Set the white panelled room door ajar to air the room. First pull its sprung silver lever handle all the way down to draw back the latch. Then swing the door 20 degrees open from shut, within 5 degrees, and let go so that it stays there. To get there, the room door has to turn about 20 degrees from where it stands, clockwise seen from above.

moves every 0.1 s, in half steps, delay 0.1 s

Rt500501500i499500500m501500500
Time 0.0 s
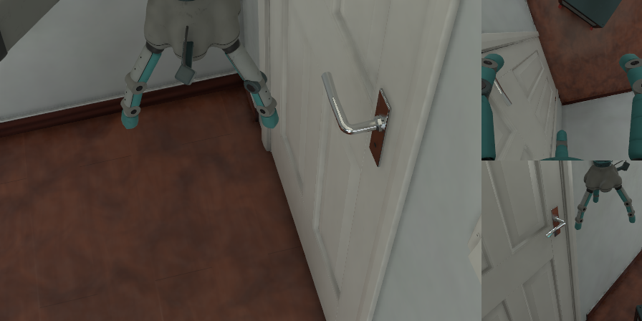C556 R475694406500600500414500551184t500394679i591553679m409553679e412624319

R501502502499498498500t500504501i495497502m505497502
R501508504499498492500t500514504i482489506m518489506
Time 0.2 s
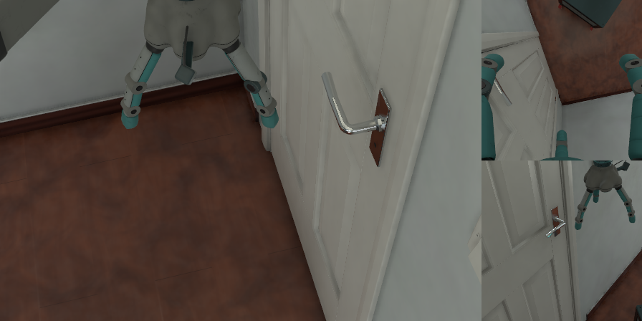C556 R475694406500600500414500551184t500395679i591553679m409553679e412624319

R502514506498496486500t500504500i497498500m503498500
R502520508496494482500t500502499i500500498m500500498
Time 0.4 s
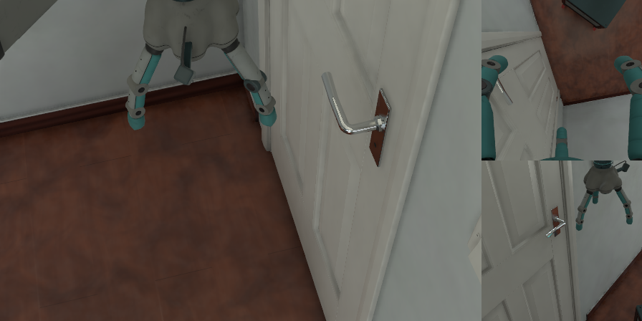C556 R475695407504600499414504550171t500403681i582547683m418547683e412624319

R503526510495492477500t500500499i506503498m494504498
R506530511495488470500t500508502i489494503m511494503
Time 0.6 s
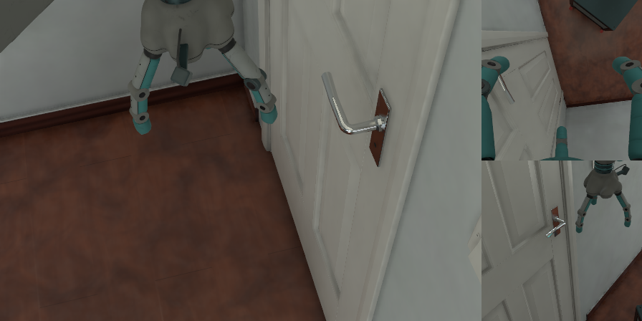C556 R476697408511599498413511548175t500402680i584548680m416548680e411624319

R506532513495488466500t500503499i497499499m503499499
R504534513495488466500t500504498i495497498m505497498
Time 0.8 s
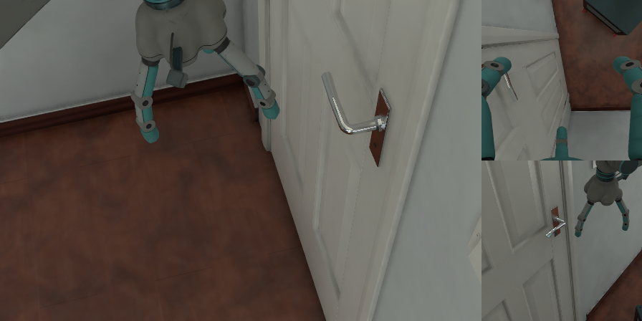C556 R477701409523597496413522543166t500407681i580546682m420546682e410624318

R504532513494488466500t500507498i498499497m501499497
R506532513494488466500t500508499i494497498m506496498
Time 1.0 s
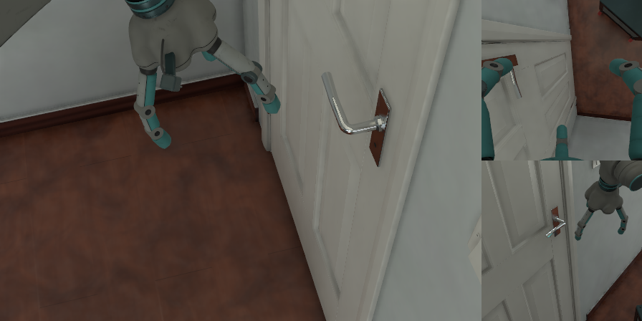C556 R478704410535594495414534539163t500408679i578545680m421546680e408624317

R506532513495488466500t500508500i492495499m508495499
R506532511495488466500t500501501i496498501m504498501
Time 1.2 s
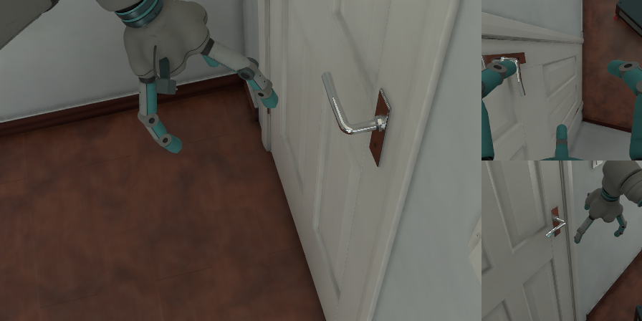C556 R479707412547588495418545534152t500414679i574543679m425543679e408624317

R506530511495488466500t500510501i485491501m514492501
R507528510495488466500t500501500i495497500m505497500
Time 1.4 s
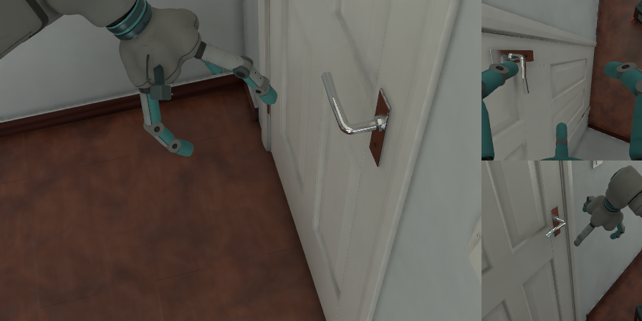C556 R480711413558582495423556529147t500416680i571541679m428541680e407624317

R507528510494486466500t500508499i493496499m507496499
R507530508494486466500t500506499i498499499m502499499
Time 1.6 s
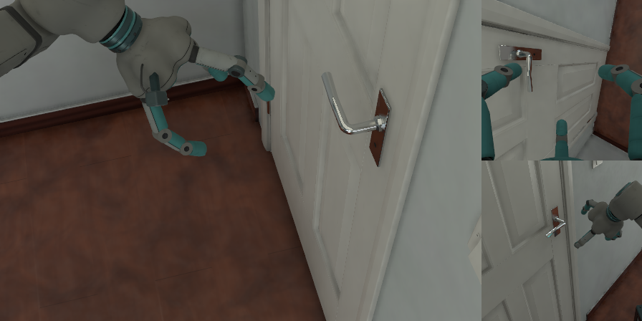C556 R482713414568574496429566525132t500420680i564537680m435537680e406625318

R507528508495488466500t500509499i497498499m503498499
R507526508495488466500t500508500i496498500m505497500
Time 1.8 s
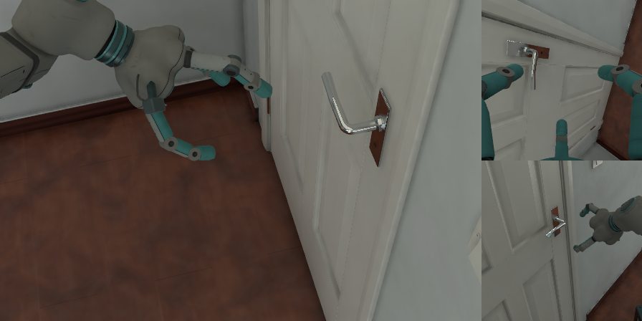C556 R482716415576564498437575519127t500425679i563536679m437537679e406626320

R507526510495488466500t500509500i496497500
R509526510494488466500t500508500i495497500m505497500
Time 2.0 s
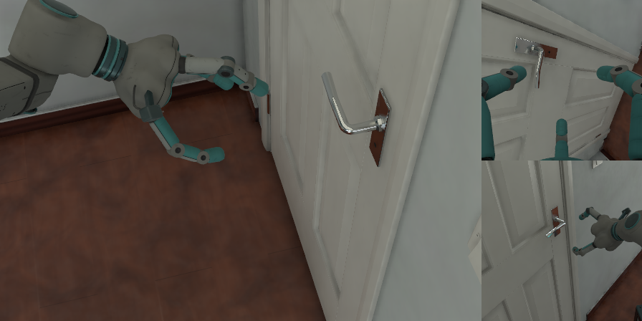C556 R484719416584554500447583515120t500430679i561535679m439535679e406628322

R509526508494486466500t500509500i491495500m509495500
R508524506495486466500t500507499i488494499m512493499
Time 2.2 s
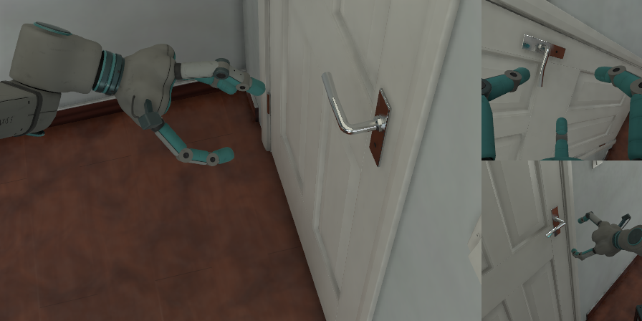C556 R485721418590543502457590511112t500436679i558533679m442533679e407629326

R511524507496488468500t500504500i496498500m504498500
R511522507494488468500t500504500i496497500m504498500
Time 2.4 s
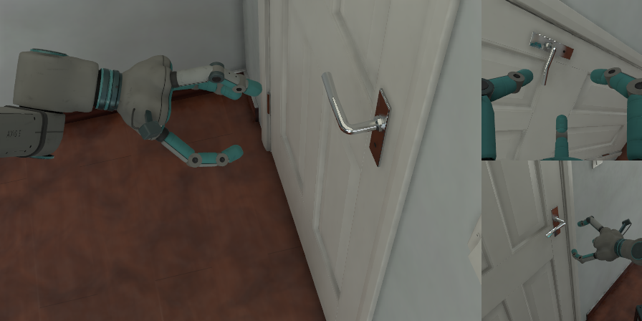C556 R486723419595532506468594507098t500440678i550529678m449529679e407632329

R511522507494486466500t500504501i496497501m504498501
R511520507494486466500t500504500i496497500m504498500
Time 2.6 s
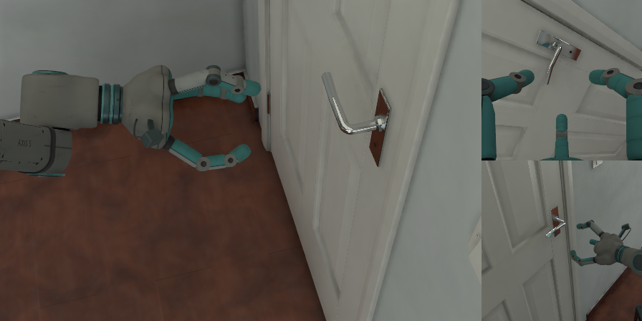C556 R487725420597520510479598503096t500442679i550529679m450529679e408634334

R510520505495488466500t500505500i496498500m504497500
R510518505495488466500t500505500i495498500m505497500
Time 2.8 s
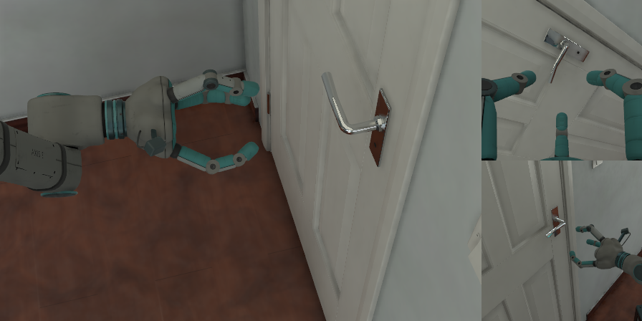C556 R488727420599509514491600500090t500445679i547527679m453527679e410638339

R510518505494488468500t500505500i496498500
R510514505496490474500t500505500i496498500m504498500
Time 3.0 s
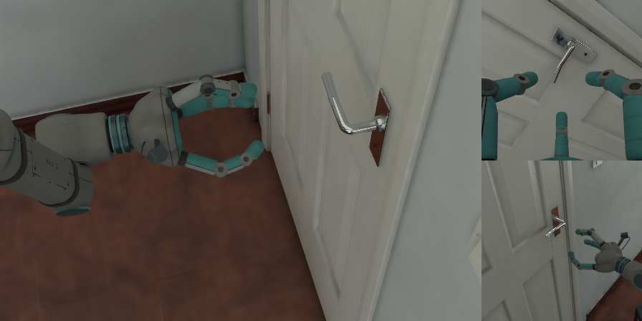C556 R489729421598497518504600498083t500448679i544526679m455526679e412642344

R507510502496492480500t500505500i496497500m505497500
R504508501497494484500t500502500i498498500m503498500
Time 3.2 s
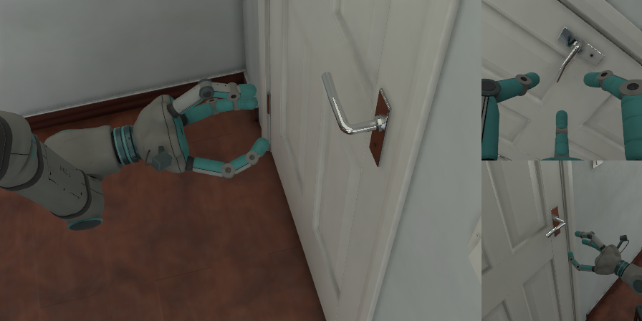C556 R490730422597488522513599497078t500451679i542525679m458525679e415646348

R504504501499496490500t500509498i488493497m512493497
Rt500501500i498499500m502499500
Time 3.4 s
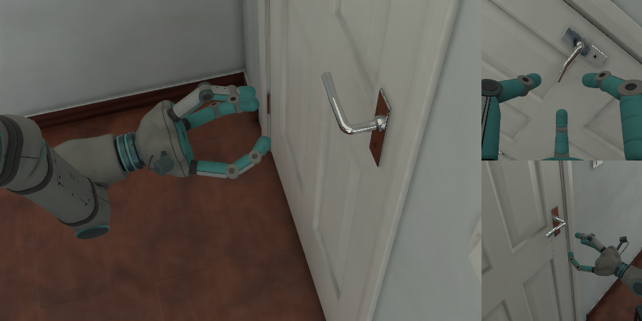C556 R491731422596484524518598496073t500453679i540523679m460523679e417648350

Rt500508498i491495497m509495497
Rt500497501i504503501m495503501
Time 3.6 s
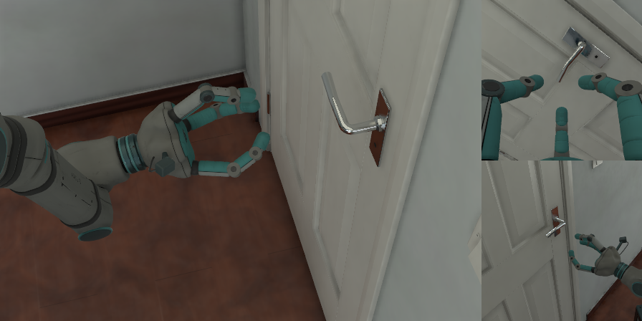C556 R491730422596483524518598496063t500457678i535520678m465520678e417649350

Rt500499501i502501501m498501501
R506500500t500498502
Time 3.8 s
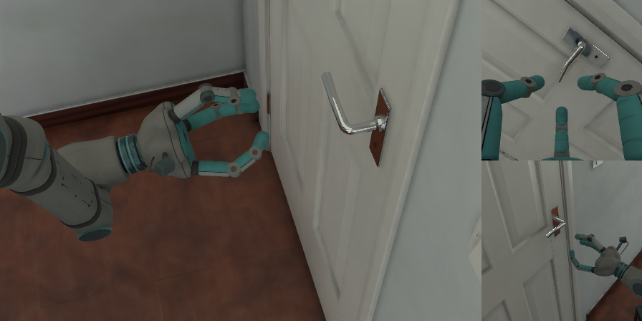C556 R491730422596483524518598496063t500458678i535520677m465520678e417649350

R516502503
R532502507t500503499i497498499m503498499
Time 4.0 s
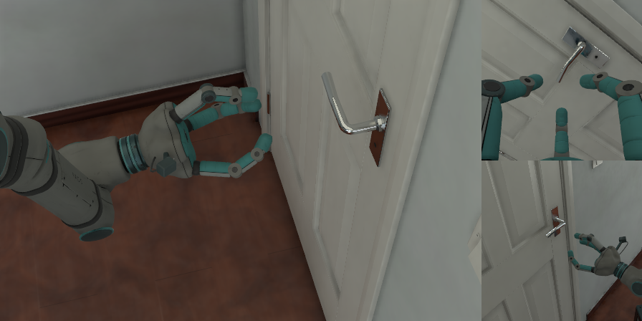C556 R492730422596483524518598496067t500456679i537521679m463521679e418649350

R545504511t500510497i487493496m513493496
R557502513t500503499i498499499m503499499
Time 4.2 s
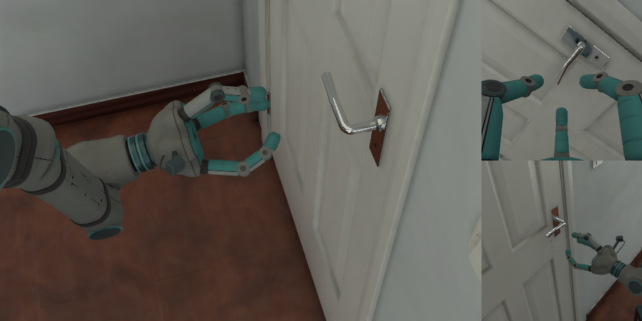C556 R496731423596483524518598496063t500458679i536521678m464520678e419649351

R563500514t500510497i489494496m511494496
R566498515t500500502i502501503m498501503
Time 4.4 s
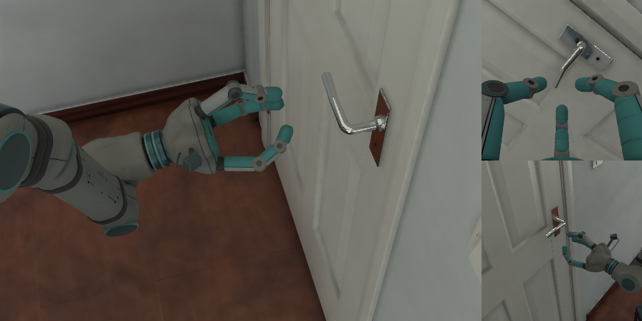C556 R502731425596483524519598496052t500463677i531518676m470518677e423651352

R564496515t500505498i493496498m507496498
R559494513t500500502i502501503m497501503
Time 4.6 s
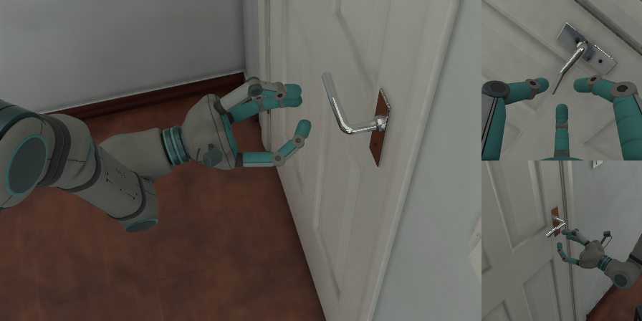C556 R510731426596483524519598496047t500465678i529517677m472517677e426652352

R552492513497498499500t500506499i493496498m507496498
R543494511t500512496i486492494m514492494
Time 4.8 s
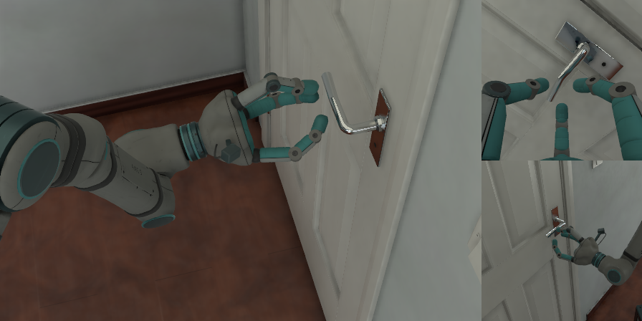C556 R516730428596483524519598496045t500467677i527516677m473516677e430653352

R534494508500500500500t500503501i499499501m502499501
R523494505i502501503m498501503
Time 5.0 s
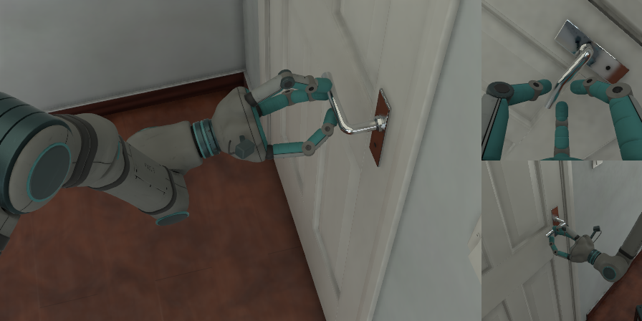C556 R520729429595482524519598495027t500474675i519511674m481511674e432654352

R513498502t500497504i504503505m496502505
R506498500t500502501i499500502m500500502
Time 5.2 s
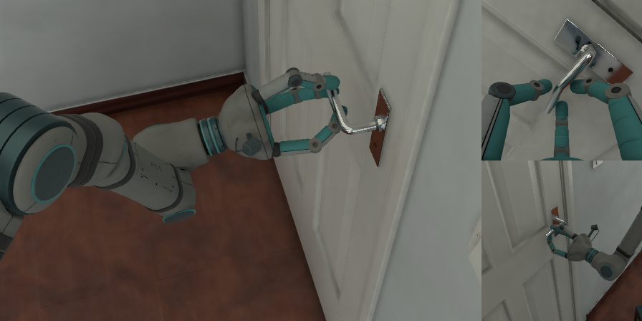C556 R522729429595482524519598495036t500471678i524513678m477513678e433654352

Rt500502500i499499500m502499500
Rt500509496i490494495m510494495
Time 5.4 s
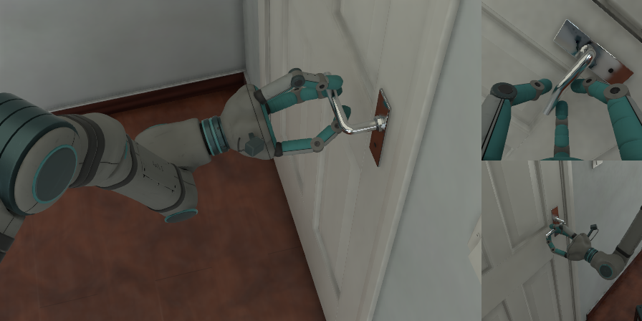C556 R523729429595483524519598496034t500472679i523513679m477513679e434654352

Rt500501499i499499499m501499499
Rt500505498i493496497m507496497
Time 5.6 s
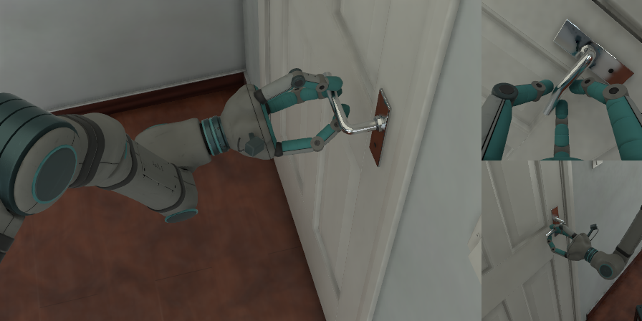C556 R523729429595483524519598496024t500476677i519511677m482510677e434654352

R500502500496500499500t500508497i491495495m509495495
R500506500491500499500t500509496i489494494m511494494
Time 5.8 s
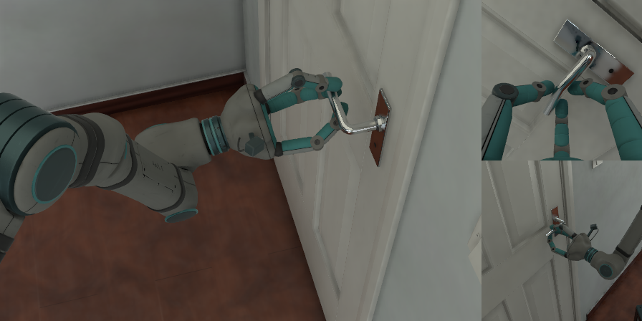C556 R523729430595483524519598495022t500477677i517510676m483510676e434654352

R501512497484500497500t500507497i493496496m507496496
R501518496475500495500t500505498i499499500m502497499
